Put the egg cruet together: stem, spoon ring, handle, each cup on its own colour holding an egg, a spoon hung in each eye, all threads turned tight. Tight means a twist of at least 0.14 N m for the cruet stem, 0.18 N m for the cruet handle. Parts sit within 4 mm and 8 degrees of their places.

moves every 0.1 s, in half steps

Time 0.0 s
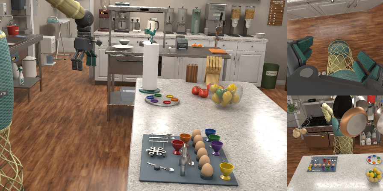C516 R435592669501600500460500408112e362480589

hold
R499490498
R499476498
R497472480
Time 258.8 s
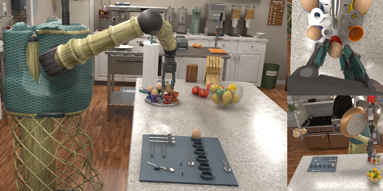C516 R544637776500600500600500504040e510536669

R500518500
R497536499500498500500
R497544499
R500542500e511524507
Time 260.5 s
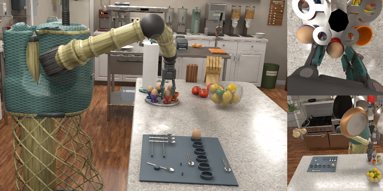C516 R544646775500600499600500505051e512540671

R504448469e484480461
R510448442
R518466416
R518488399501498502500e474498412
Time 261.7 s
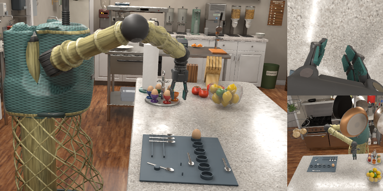C516 R555636716500600500600500508055e493540622

R520500392e458518432
R520500392e456514439
R520500392498498501500e456514441
R519500394e458516445
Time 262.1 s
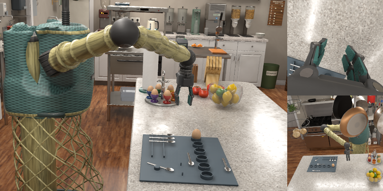C516 R559636692500600500600500509055e483543607

R521500394e457516447
R521500394499498498500e458516453
R522500391e460516457
R520498392498498501504e463518460
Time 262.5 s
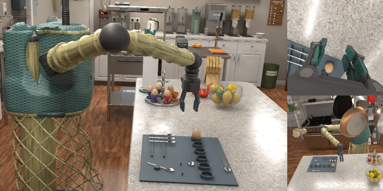C516 R564637668500600501599500511055e473547596

R519498394e464518464
R521500394e467520467
R519504402499498498500
R516508412
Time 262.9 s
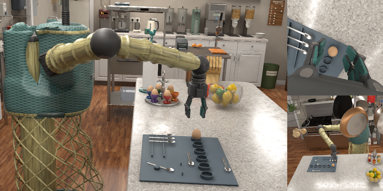C516 R568637645500600501599500512059e466552588

R510518444
R504526475
R501518496
hold
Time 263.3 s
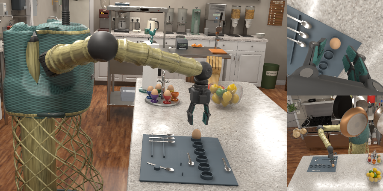C516 R570641637500600500599500512059e465554587

hold
hold
R501500502
hold
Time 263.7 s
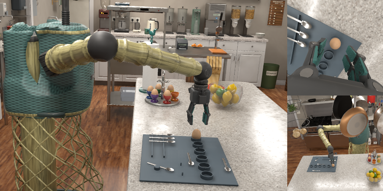C516 R569641637500600500599500512059e465554587

R501500504
hold
hold
R500498500
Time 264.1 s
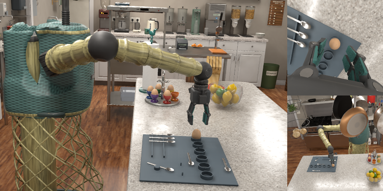C516 R570641638500600500599500512059e465554587

hold
R500508500
R501524502e506516498
R499542503e508522497
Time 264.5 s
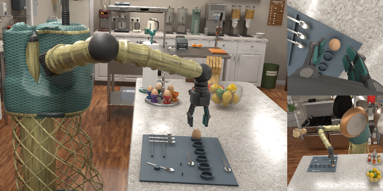C516 R570645638500600500599500512059e466555587

R500556500e510526499
R498554501
R498540501
R498522501
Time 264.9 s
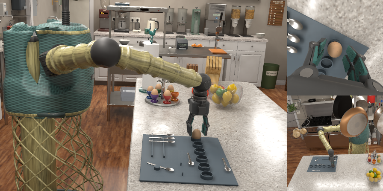C516 R570655637500600500599500512059e467559587

hold
R501500502
R501498502500500500480
hold
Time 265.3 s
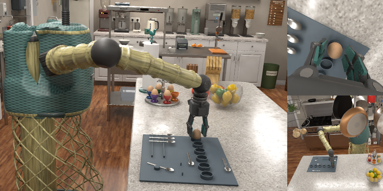C516 R570655637500600500599500512045e468560587

hold
R501500502500500500497
hold
R498498501500500500497
hold
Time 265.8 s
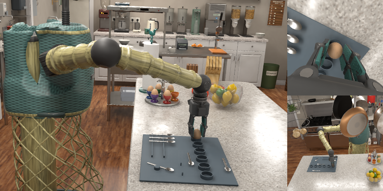C516 R570655637500600500599500512041e468560587

hold
R501500502
R501496502
R501480502
R500462506
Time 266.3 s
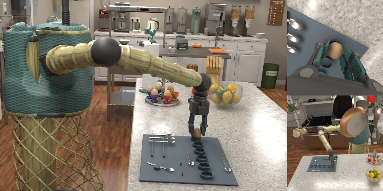C516 R570653637500600500599500512041e467559587

R498456526500496500500
R495460553498490501500e511484513
R492472583498484501500e522486522
R491484604500480500500e534484533
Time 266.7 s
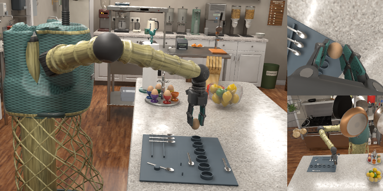C516 R569646651500600500598500521041e469555590

R491488615500480500500e541482539
R490488613500480500500e542480543
R490488613501480502500e545486546
R490488613503480501500e544486548
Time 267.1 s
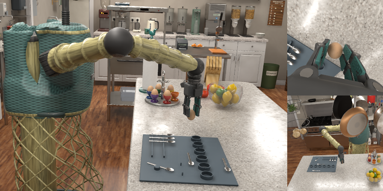C516 R567643675500600499594501535041e479551599

R490490613502480499500e545486552
R490486613500478500500e547486556
R490486613500478500500e545486558
R490488613502480499500e547492562
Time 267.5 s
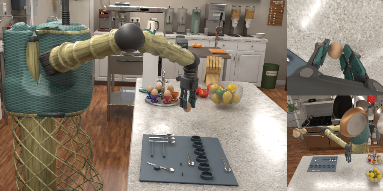C516 R565641700500600499587500550041e489548612

R490488613502480499500e545492565
R491488611500480500500e545492569
R490488613500480500500e544492574
R490490613501480502500e540492573
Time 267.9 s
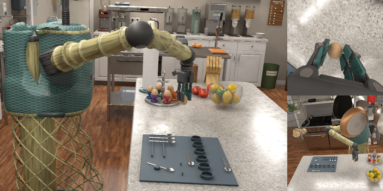C516 R562638724500600499578501562041e499546627

R490488613502478499500e539496577
R490490613502478499500e537498578
R491488611502480499500e536500581
R492488613502480499500e534500586
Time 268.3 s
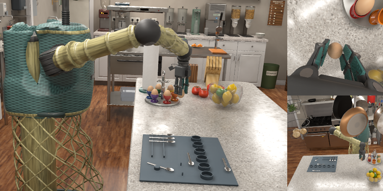C516 R561636749500600499567501574041e507545644

R490488613500480500500e530500587
R490488611500480500500e528504588
R490488611502480499500e526508588
R491490609502480499500e520504588
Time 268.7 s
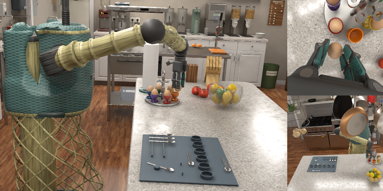C516 R559634773500600499555501583041e513546664

R491492604502480499500e517506587
R493498591502484499500e513510576
R495512559502490499500e511516549
R498524524e508516523
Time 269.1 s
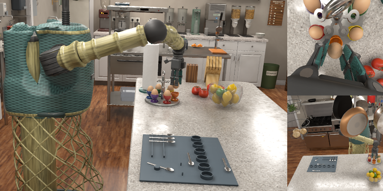C516 R557635790499600500546501589041e516548680

R499518504499498498500e504510507
Re503506501
R499500503502500499500
hold
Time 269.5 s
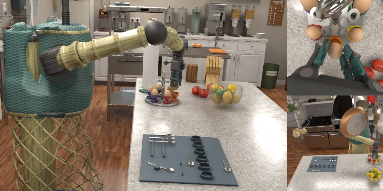C516 R557637790500600500546500589041e517550681

hold
hold
hold
R497498499
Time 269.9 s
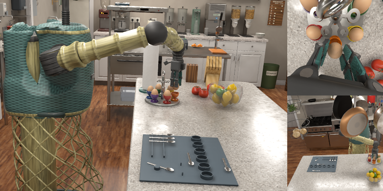C516 R557637790500600500546500589041e517550681

hold
hold
hold
hold
R498518501
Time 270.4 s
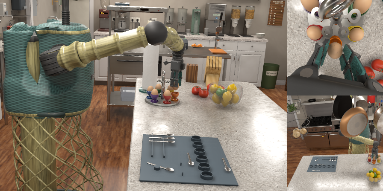C516 R557636790500600500546500589041e517550680

R498538501
R498546501
R500542500
R500528500
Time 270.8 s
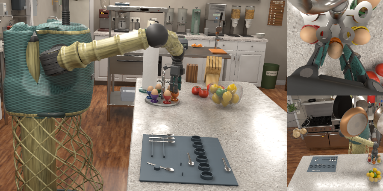C516 R557645790500600500546500589040e518553682

R499514498
hold
hold
hold
R500502500498500501510
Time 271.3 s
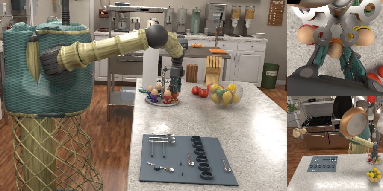C516 R557647790500600500546500589040e518554682

hold
hold
hold
R498498501
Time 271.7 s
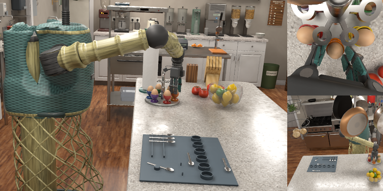C516 R557647790500600499546501589051e519554683

hold
hold
hold
R502480499e499500492
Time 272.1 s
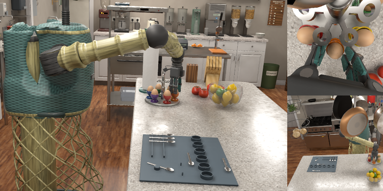C516 R557647790500600499546501589051e519554683

R504462494e495488487
R516450473501504502500e490478472
R531450449503508501500e489480455
R547468427503512503500e492496439
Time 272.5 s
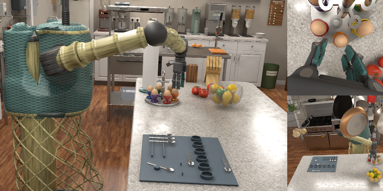C516 R562637782499600501549500587051e517550677

R556490409502514506500e494508434
R557504402502516506500e493514430
R551506402501516504496e489512430
R541504397503516503500e485510425
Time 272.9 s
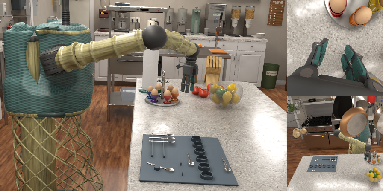C516 R573637761496600503559500581046e515553662

R531504394503516503500e482510422
R524504390504516505500e478510419
R516504391502516506500e475510420
R511504390501516504500e471508421
